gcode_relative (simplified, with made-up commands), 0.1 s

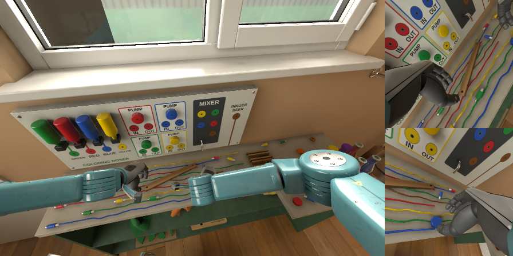R 403 -3 62, 0 -1 -100, 97 -25 0, 44, tips 15 17 124, 22 77 125, 4 76 125. L 360 242 101, -1 0 -100, -100 0 1, 35, tips 15 -22 124, 21 -72 126, 4 -72 126. Base. Camera 127 12 640, 72 10 -69, 14 -99 0

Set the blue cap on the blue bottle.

T1 G91 G1 X0.0 Y0.0 Z0.0 A0.0 B0.0 C0.0 S44.8
T2 G91 G1 X0.0 Y0.0 Z0.0 A0.0 B0.0 C0.0 S35.1
